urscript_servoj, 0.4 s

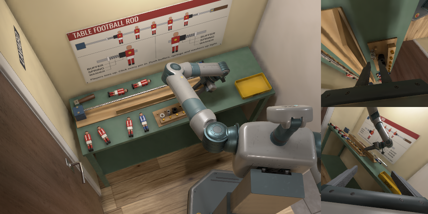R joints -36 24 -5 134 -92 35 -101, 345 -102 113, 60 79 -12, 73 -48 48, 128. L joints 78 34 -107 97 78 -110 2, 513 336 75, -28 61 -74, -91 -42 0, 29. Torso joints 822. Base. Camera -482 414 1791, 46 5 -89, 10 -100 -1
servoj([-0.6216, 0.4225, -0.0840, 2.3388, -1.6095, 0.6071, -1.7587]) # right
rq_move(0) # right
servoj([1.3646, 0.5890, -1.8718, 1.6872, 1.3560, -1.9161, 0.0343]) # left
rq_move(197) # left
set_torso([0.822])
set_base([0.000, 0.000, 0.0000])

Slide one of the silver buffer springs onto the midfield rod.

servoj([1.3654, 0.5691, -1.9220, 1.6521, 1.3567, -1.8617, 0.0284]) # left
set_base([0.000, 0.000, -0.0001])
